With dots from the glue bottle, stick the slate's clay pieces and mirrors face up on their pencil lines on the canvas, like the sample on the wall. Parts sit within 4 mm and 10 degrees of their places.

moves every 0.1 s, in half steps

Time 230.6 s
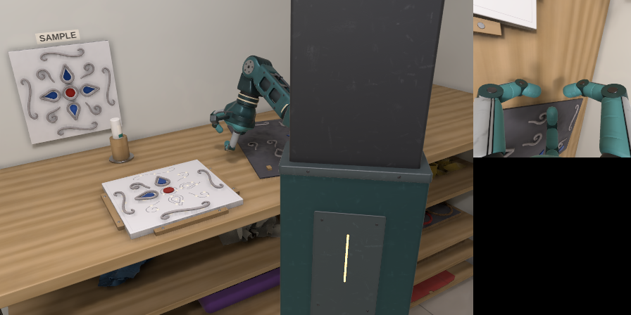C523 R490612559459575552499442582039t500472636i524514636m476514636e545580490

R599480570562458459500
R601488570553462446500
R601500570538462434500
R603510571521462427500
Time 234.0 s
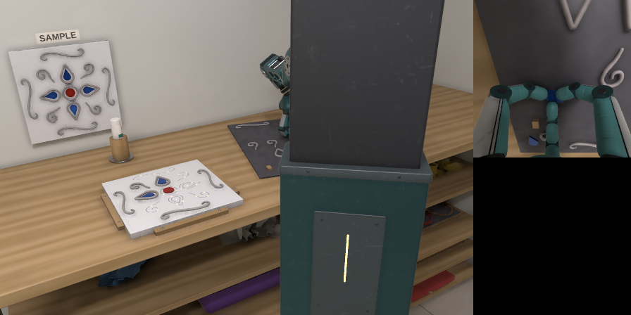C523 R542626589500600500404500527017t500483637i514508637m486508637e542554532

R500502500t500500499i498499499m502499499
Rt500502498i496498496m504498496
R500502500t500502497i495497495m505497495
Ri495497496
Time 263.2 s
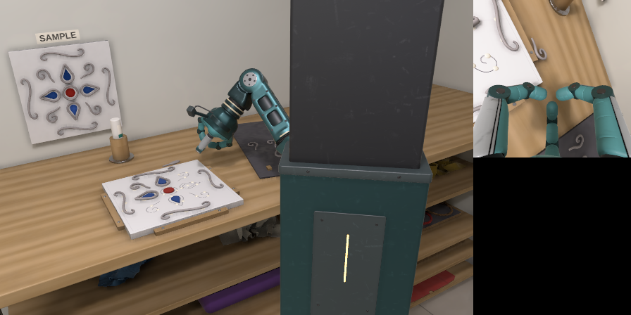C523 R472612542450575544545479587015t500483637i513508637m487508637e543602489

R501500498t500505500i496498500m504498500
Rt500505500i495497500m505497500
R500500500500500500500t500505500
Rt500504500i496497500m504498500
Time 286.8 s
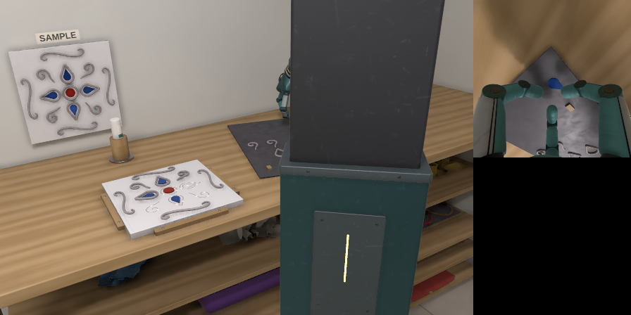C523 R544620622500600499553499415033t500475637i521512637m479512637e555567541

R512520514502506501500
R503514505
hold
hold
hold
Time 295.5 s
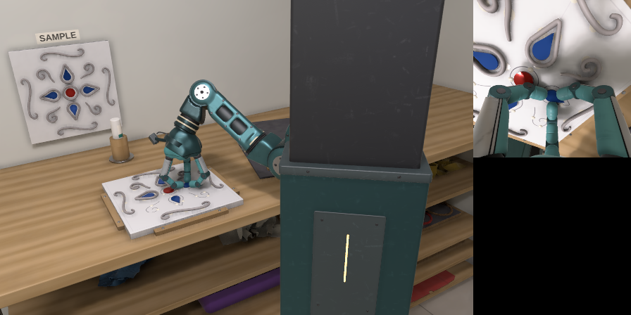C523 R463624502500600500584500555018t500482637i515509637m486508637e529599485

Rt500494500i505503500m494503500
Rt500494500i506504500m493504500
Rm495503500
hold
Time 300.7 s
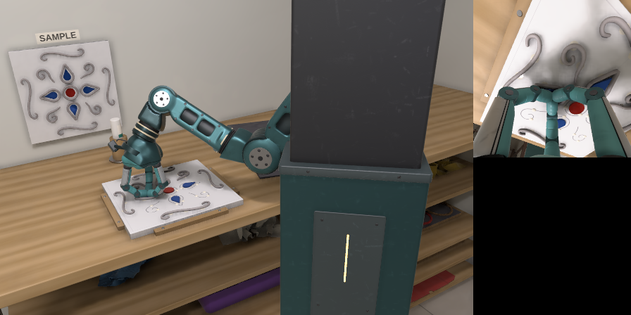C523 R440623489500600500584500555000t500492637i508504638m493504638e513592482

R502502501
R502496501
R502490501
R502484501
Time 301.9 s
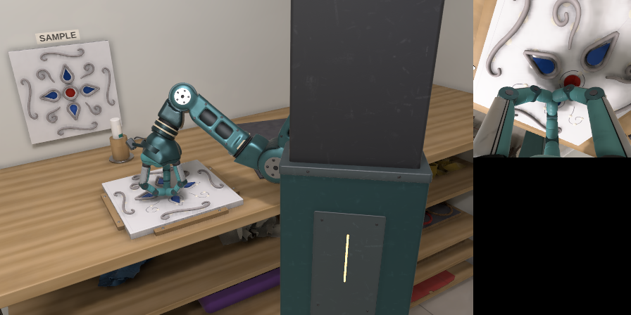C523 R455621486499600500584500555000t500492637i508504638m493504638e522597480

R548510488
R516514497
R500514500
R497512501
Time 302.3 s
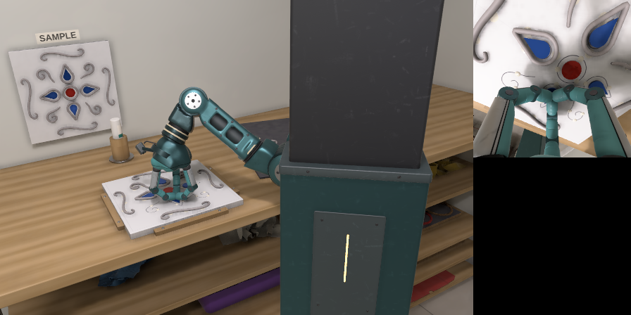C523 R459623485500600500584500555000t500492637i508504638m493504638e528600478

hold
hold
R500500500
R500494506
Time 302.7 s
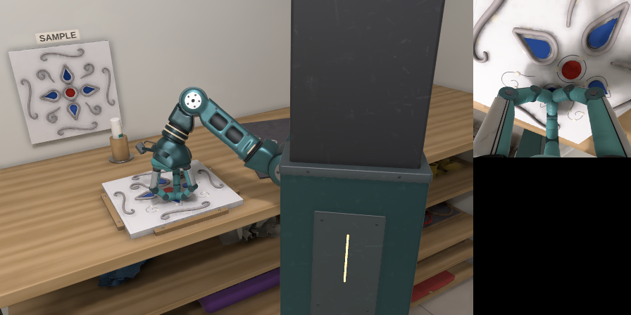C523 R459623485500600500584500555000t500492637i508504638m493504638e527600478

R508488534t500502498
R519486565m504498496
R524492577
R520500574
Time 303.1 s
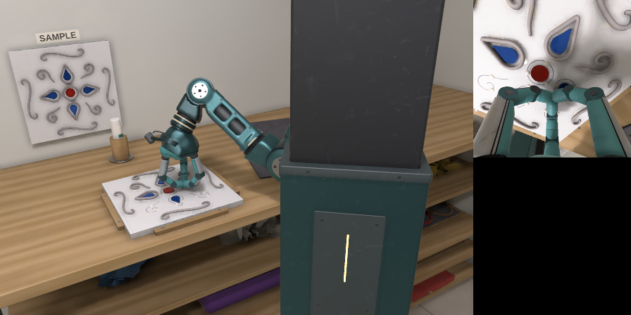C523 R463621498500600500584500555000t500492636i507504637m494504637e527599483

R512508546m504498497
R505514516
R500514500
R499510497
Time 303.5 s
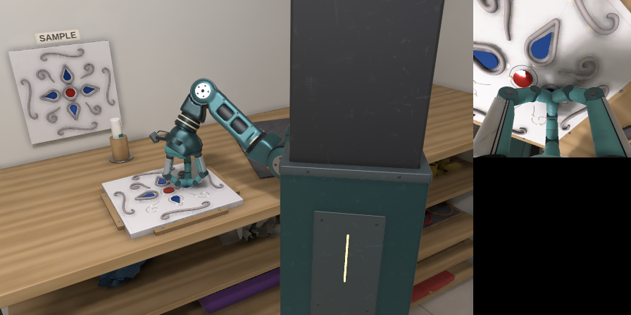C523 R464623502500600500584500555000t500492636i507504637m494504637e529599485

hold
Ri496498497
R500500500
R500492500
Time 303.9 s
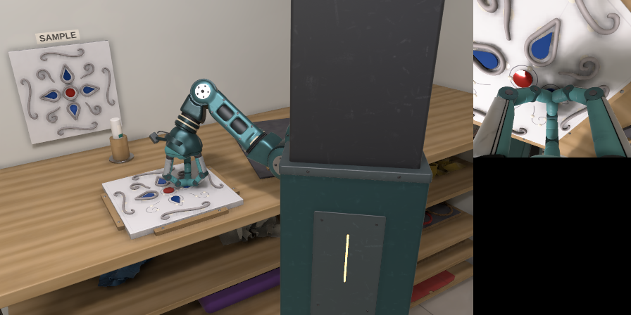C523 R464623502500600500584500555000t500492636i507504637m494504637e529599485

R500486500
R500482500
Rm503498498
R501496498t500501499i497498497
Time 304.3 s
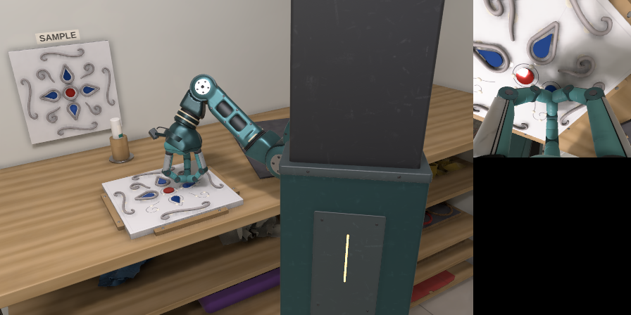C523 R464620502500600500584500555000t500492636i507504637m494504637e527599486

hold
hold
hold
R500494500e500494500
R500484500e500484500
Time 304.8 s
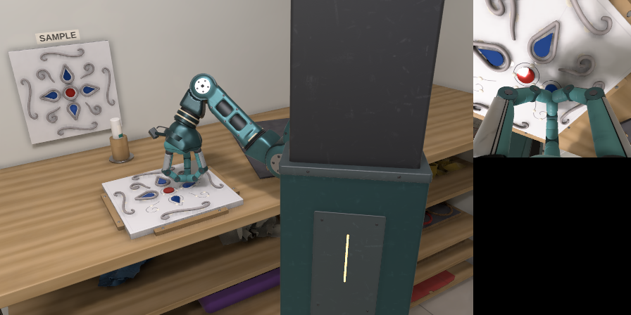C523 R464619502500600500584500555000t500492636i507504637m494504637e527598486

R500470500e500470500
R500460500e500462500
R500452500t500502499e497458501
R500450500e497458501
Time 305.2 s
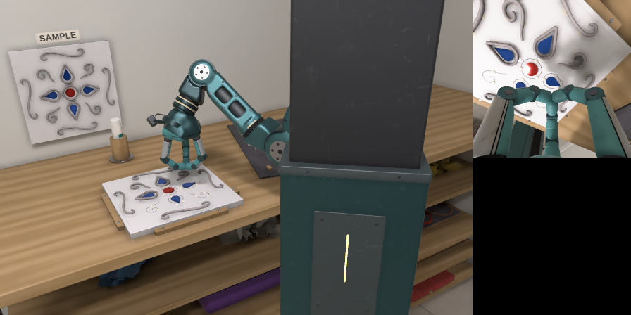C523 R464610502500600500584500555000t500492636i507504637m494504637e527591486

R500452500e497458501
R500460500e500460500
R500462500e502462501
R500462500i497498497e503460499
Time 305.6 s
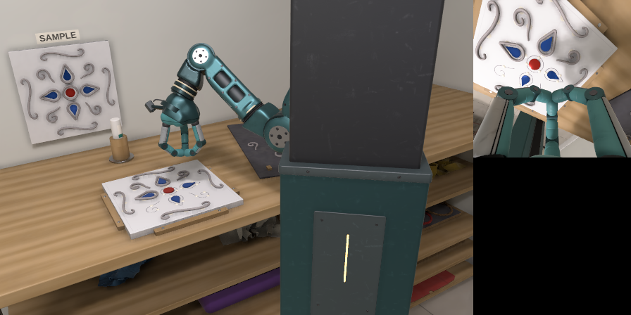C523 R464601502500600500584500555000t500492636i507504637m494504637e527582486

R499456502e500458500
R500460500e500458500
R500460500m502499498e503460499
R500458500e500458500
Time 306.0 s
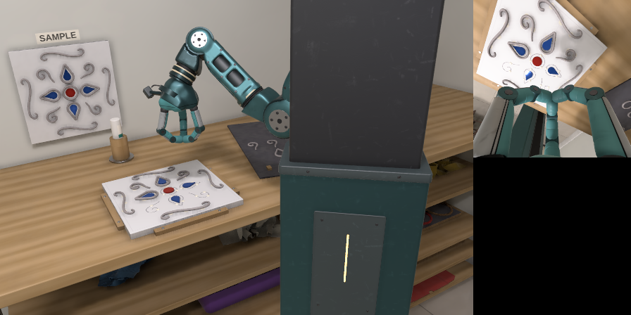C523 R464592502500600500584500555000t500492636i507504637m493504637e527572486

R500458500e500458500
R500458500e500460500
R500462500e503462499
R500462500e503460499
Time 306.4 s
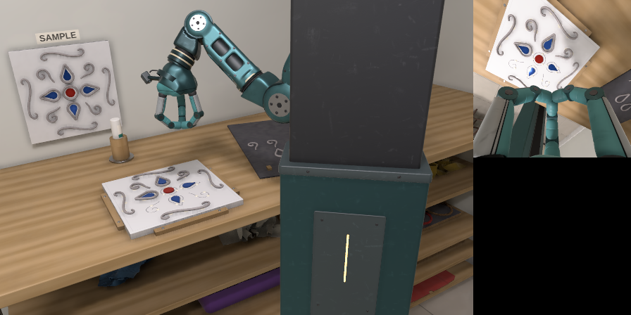C523 R464583502500600500584500555000t500492636i507504637m493504636e527563486

R500460500e503460499
R500462500e503460499
R500472500e505464497
R502486501e505478497
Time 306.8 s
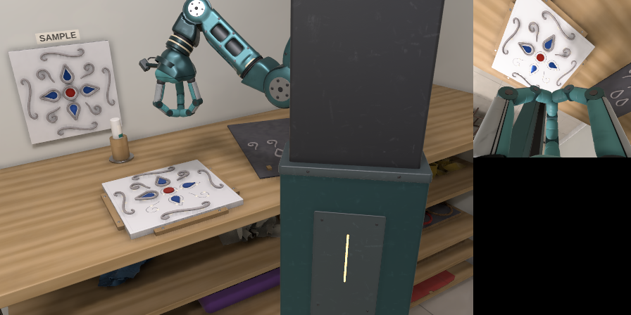C523 R464576502500600500584500555000t500492636i507504637m493504636e527555486

hold
hold
hold
hold
R509498505500502500500i498499498
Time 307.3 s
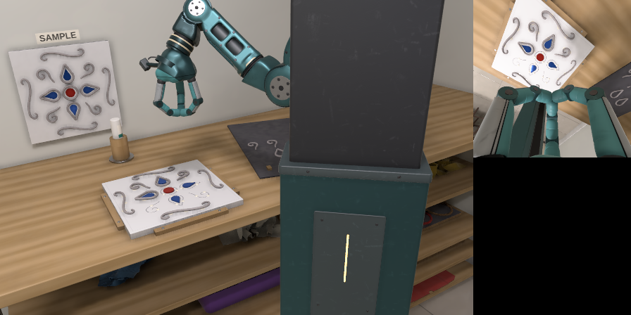C523 R464576502500600500584500555000t500492636i507504637m493504636e528554486

R521500513500504500500t500496500i503502499m497502499
R538502525500506500500t500485501i513508500m486508500
R553502538500508500500t500482502i519511500m479512501
R571508548500512500500t500481501i518511501m481511501
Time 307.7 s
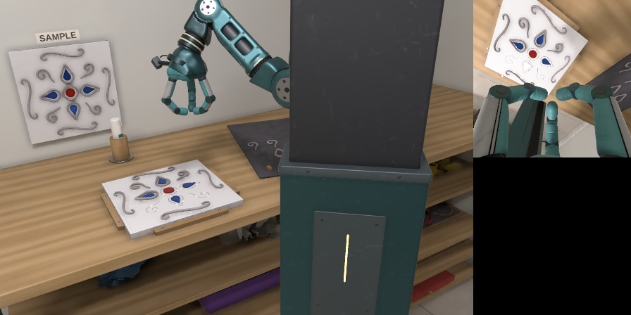C523 R471576507500600500586500551024t500479637i517510636m483510636e532555486

R588514554500514500500
R598520555500516500500i505503500
R602524554501516498500m499501500
R603530552501516498500
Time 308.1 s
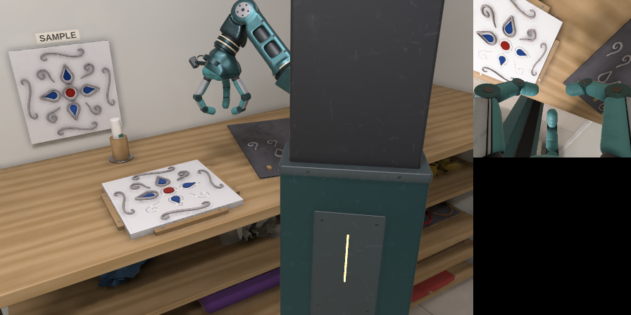C523 R492580519499600500591501540049t500468637i528516637m471517637e545559485

R602534548503516499500
R604538544501516498500
R603542539501516498500i499500500m501499500
R604548536501516498500
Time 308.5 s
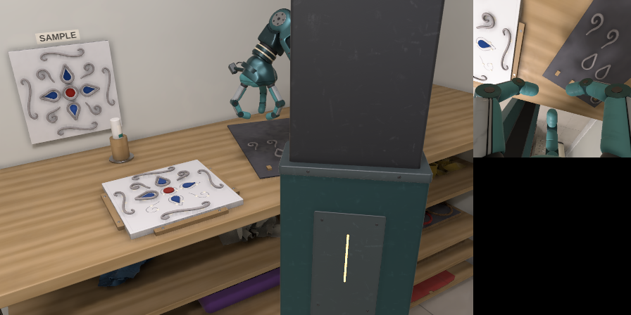C523 R515588528499600500596501529048t500468637i528516637m472516637e554561479

R603550533501516498500
R603552531501516498500
R603556527501514498500
R601558524501514498500
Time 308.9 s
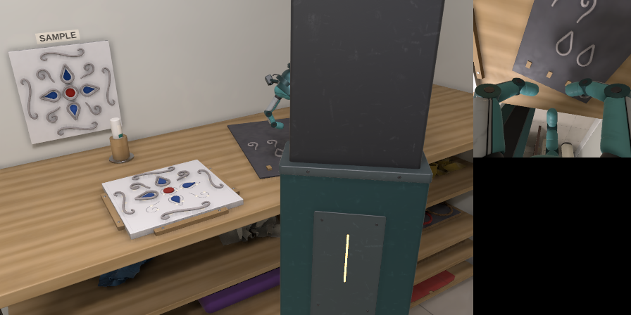C523 R537600535499600500598501517047t500468637i527516637m472516637e558561475

R600560522501512498500
R597562519501510496500
R589562516501510496500
R572558513501508498500
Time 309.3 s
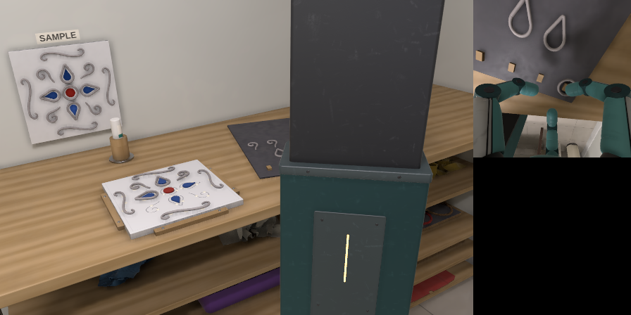C523 R558613538499600500600501509047t500468637i527516637m472516637e560561476

R550550508
R528538505501502498500
R512526502
R504512501
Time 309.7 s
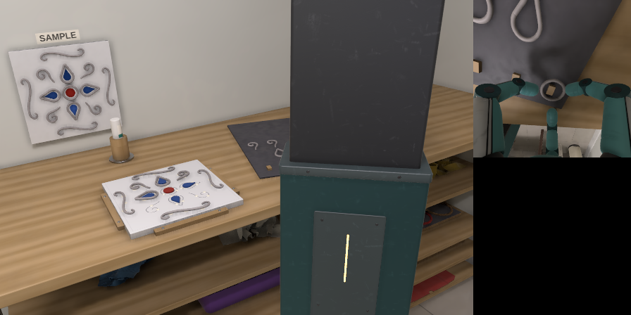C523 R565622539499600500600501506047t500468637i527516637m472516637e561561478

hold
R500500500
hold
R500502500
R500510500
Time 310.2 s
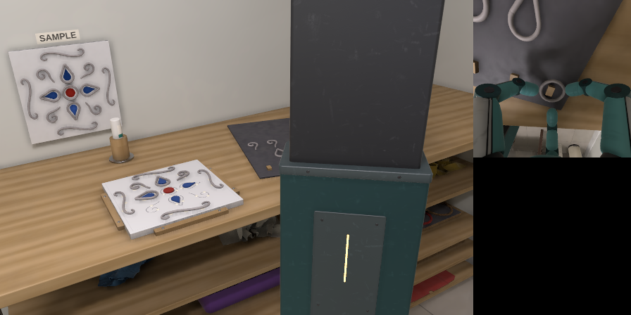C523 R566622539500600500600500506047t500468637i527516637m472516637e561561478

R500520500
R500518500
R502512501
hold
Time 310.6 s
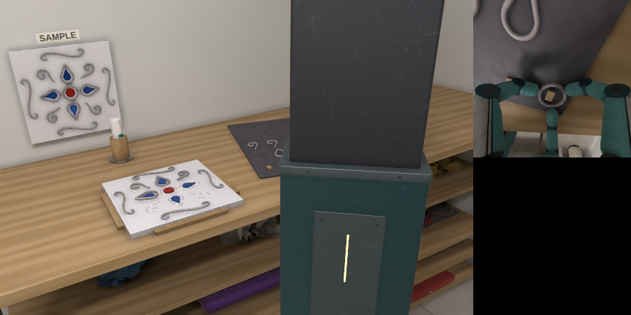C523 R566626539500600500600500506047t500468637i527516637m472516637e562561479

R500502500
hold
hold
Rt500504500i495497500m505497500
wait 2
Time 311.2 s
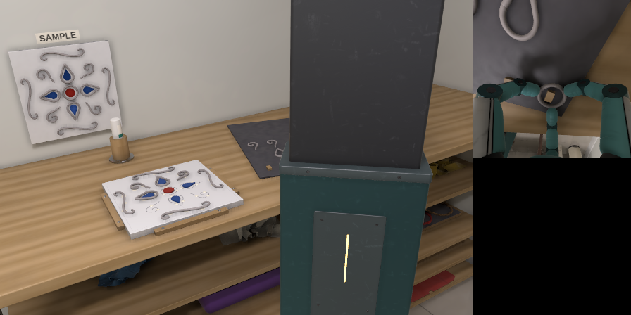C523 R566626539500600500600500506042t500470637i525514637m475514637e562561479

Rt500502499i499499499m501499499
Rt500504498i496498497m504498497
Rt500505498i495497497m505497497
hold
hold
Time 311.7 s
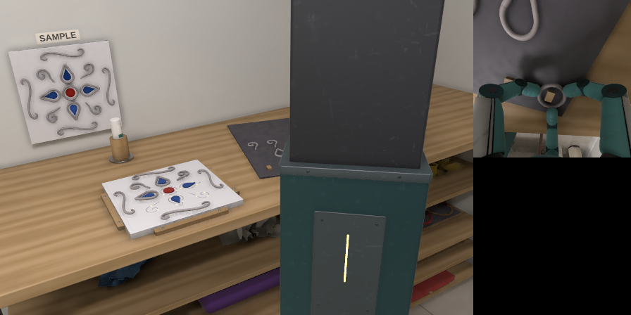C523 R566626539500600500600500506041t500471637i525514637m475514637e561561479

R500488500
R496476499500498500500
R476466496500490500500
R452464493501478498500
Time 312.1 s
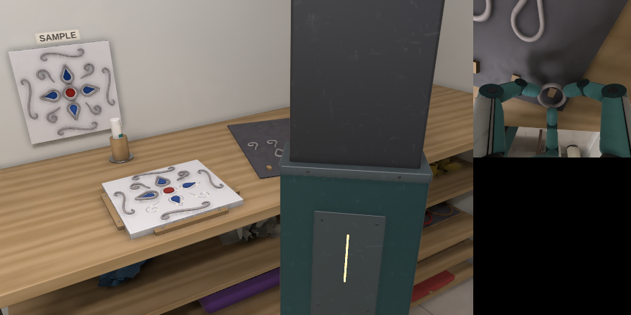C523 R564622539500600500600500510041t500471637i525514637m475514637e561561478

R421472485504462499500
R394484476506450500500
R383494473508444502500
R378498469507440504500
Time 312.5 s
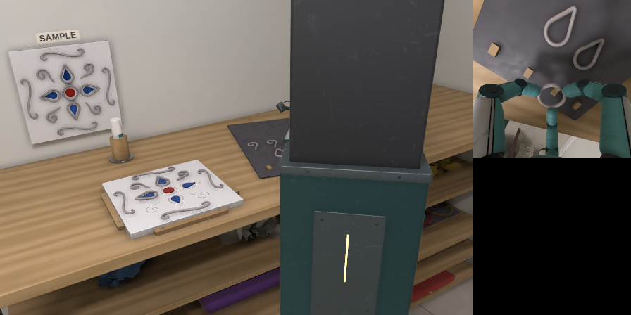C523 R543618535500600504590498543041t500471637i525514637m475514637e558561474

R378498469505440504500
R379500465501440503500
R378500463499442502500
R379500459499446502500
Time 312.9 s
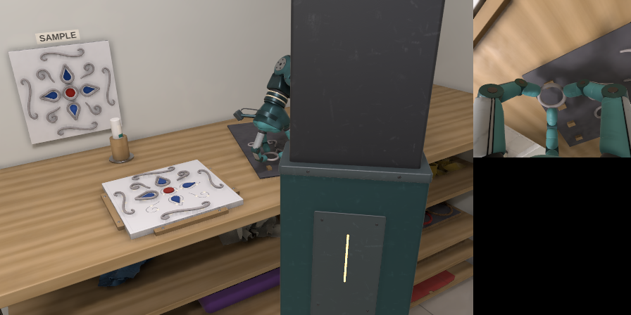C523 R516617527497600506563497578041t500471637i525514637m475514637e555561477

R379502457498448499500
R381502453496450499500
R382502449493452496500
R384502448494454494500
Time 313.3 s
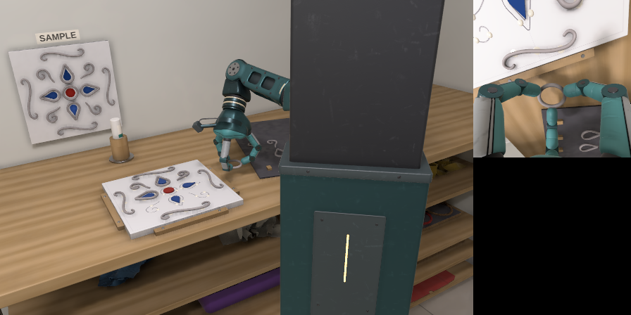C523 R490618517498600502530498596041t500471637i525514637m475514637e543558485

R384502444495458496500
R387500440498460499500
R394500438499462502500
R402502439499468502500
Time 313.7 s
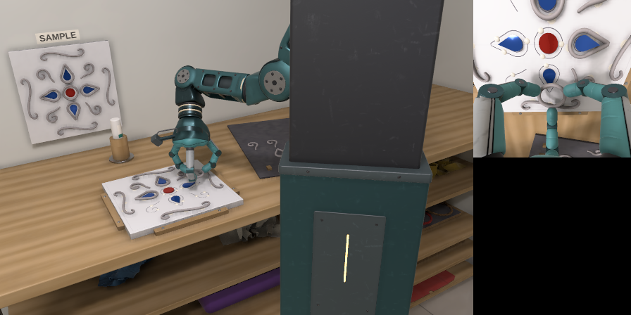C523 R466618505500600501499499600041t500471637i525514637m475514637e522551490

R422508448497476501500
R445512463497482501500
R469514479499490502500
R488512492500496500500
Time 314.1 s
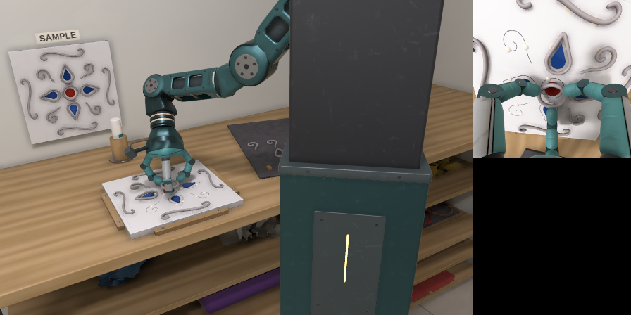C523 R453621496500600500485500599041t500471637i525514637m475514637e508542490

R499508497500498500500
R500502500
hold
hold
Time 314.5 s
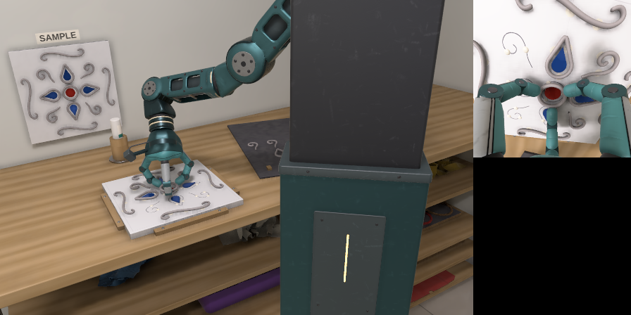C523 R452622496500600500484500599041t500471637i525514637m475514637e507541490

R499506502
R499512502
R499512502
R500508500
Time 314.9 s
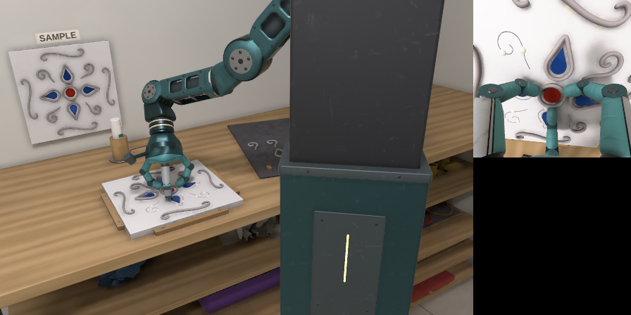C523 R452624496500600500484500599041t500471637i525514637m475514637e506540491

R500504500
hold
hold
R500500500
R500498500
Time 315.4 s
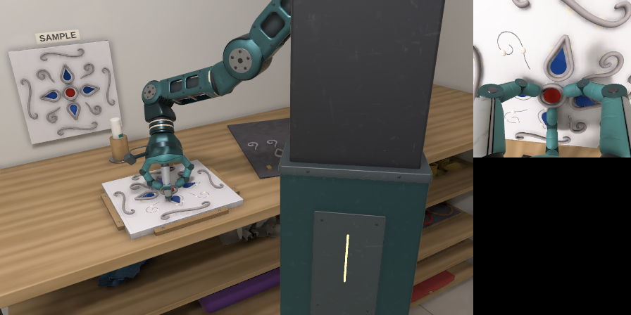C523 R452624496500600500484500599041t500471637i525514637m475514637e505540491

hold
Rt500505497i495498498
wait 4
R500498500
hold
hold
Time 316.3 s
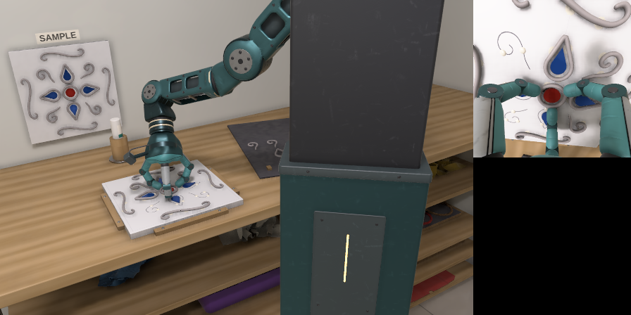C523 R452624496500600500484500599041t500471637i525514637m475514637e506540490

hold
Rt500502499i497499499m503499499
Rt500500501i499500500m501500500
Rt500499500i501501500m499501500
Rt500498500i502501500m498501500
Rt500497500i503502500m497501500
Rt500496501i504502501m497502501
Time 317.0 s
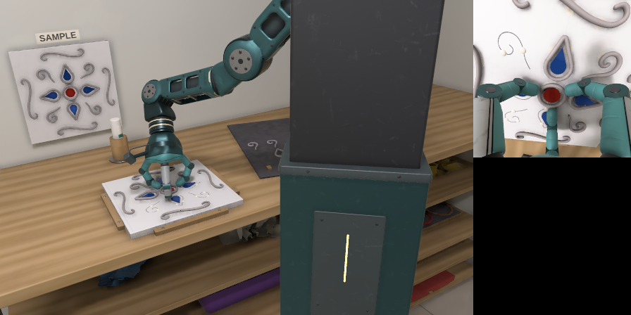C523 R452623496500600500484500599046t500468637i527516637m473516637e506540491

hold
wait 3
Rt500501500
hold
R502492501
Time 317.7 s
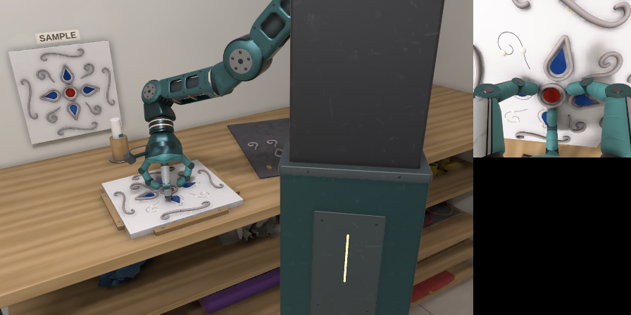C523 R452623496500600500484500599050t500467638i529517638m471516638e506540490

R502480501
R500480500
R501490498
hold
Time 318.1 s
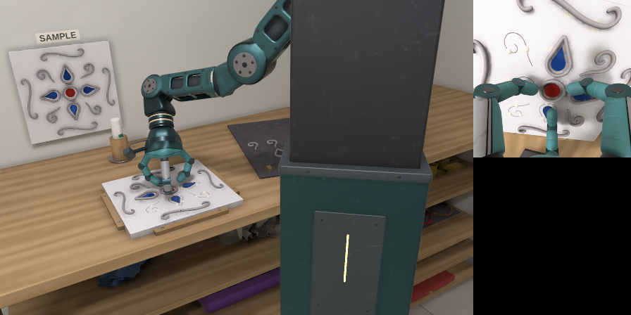C523 R452620496500600500484500599050t500467638i529517638m471516638e508542490

hold
hold
R505498510500504500500t500501499i498499499m502499499
R514496521499508502500t500503498i495497498m505497498
R528496538499512502500t500500499i498499500m501499500
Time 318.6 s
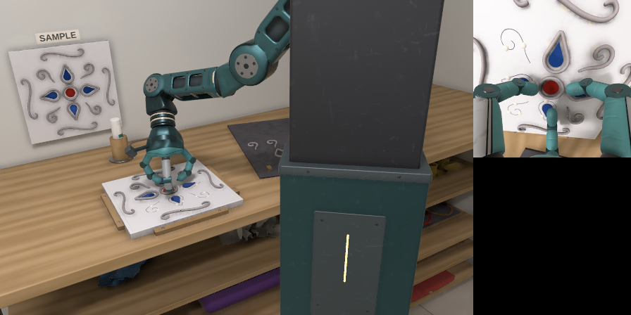C523 R454620498500600500487500599046t500468637i528516637m473516637e510543490

R540496553500516500500t500502498i496498498m503498498
R555496570500522500500t500499500i501501500m498501500
R570496582500526500500
R579498586500530500500
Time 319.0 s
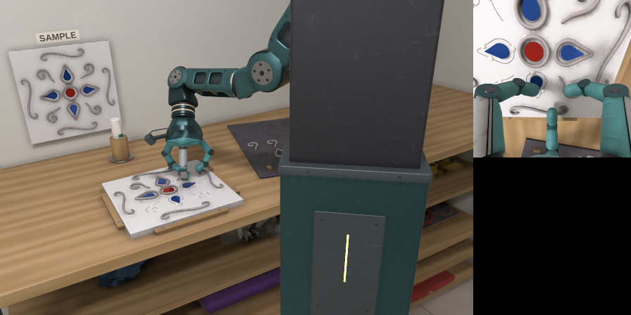C523 R465619512499600500502500600045t500468637i526515636m474515636e520548494

R584498586501534498500
R591500584501534498500
R592500580501534498500
R596500575501536498500
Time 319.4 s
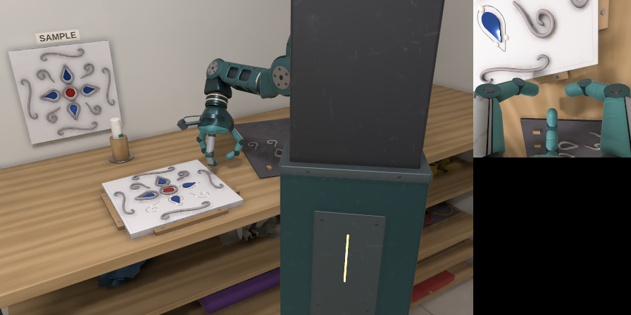C523 R485619531500600499528501596046t500468637i527516637m473516637e533552498

R597500569503536499500
R601502564502536501500
R604500563500536500500
R602500556501536498500
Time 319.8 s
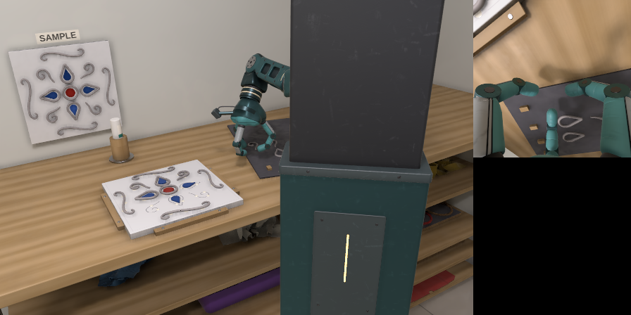C523 R507619545499600500553501585046t500468637i527516637m473516637e544554500

R597502550501534498500
R582506539501528498500
R564510529501522498500
R538514519501514498500
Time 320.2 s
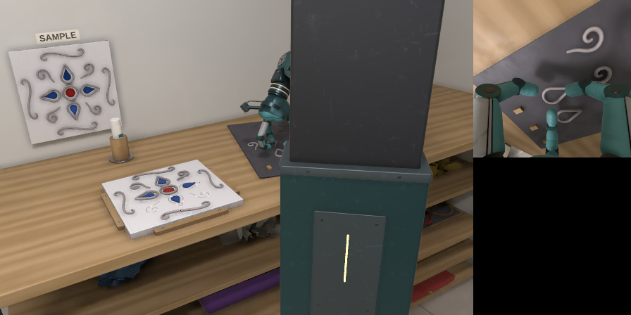C523 R526620554499600500570501571046t500468637i527516637m473516637e552554502

R518518510
R506512502501502498500
hold
hold
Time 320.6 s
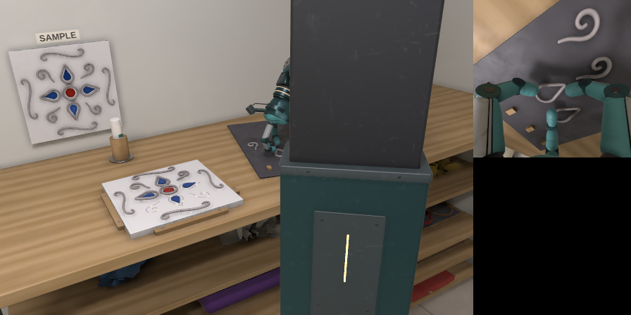C523 R528622555500600500573500569046t500468637i527516637m473516637e552554503

R498510499
R500520500
R499520502
R499514502
